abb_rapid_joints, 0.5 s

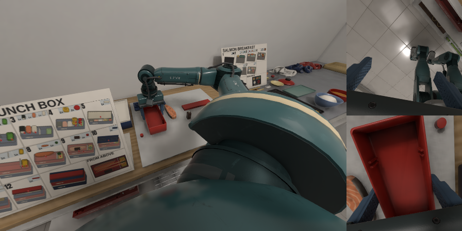R joints 76 70 -77 106 -94 90 -114, 428 -357 50, 0 1 -100, 52 85 1, 84. L joints 121 85 -87 132 -64 113 -128, 273 330 223, 0 0 -100, 0 -100 0, 110. Torso joints 357. Base. Head -53 42. Camera 80 -67 442, 45 -59 -67, -80 -60 0
T_ROB_R: MoveAbsJ [75.7,70.5,-77.1,105.9,-94.4,90.2,-113.8], vmax, fine, tool0;
T_ROB_R: g_MoveTo 83.8;
T_ROB_L: MoveAbsJ [121.0,84.7,-87.0,131.6,-64.0,112.6,-127.7], vmax, fine, tool0;
T_ROB_L: g_MoveTo 110.0;
Set_torso [357.1];
Set_base [0.0,0.0,0.0];
Set_head [-53.1,42.0];

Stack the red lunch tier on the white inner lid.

T_ROB_R: MoveAbsJ [79.0,68.1,-75.0,104.6,-92.4,95.2,-112.8], vmax, fine, tool0;
T_ROB_R: g_MoveTo 73.6;
T_ROB_L: MoveAbsJ [120.9,84.8,-87.0,131.6,-64.0,112.6,-127.8], vmax, fine, tool0;
Set_base [0.0,-0.1,0.0];
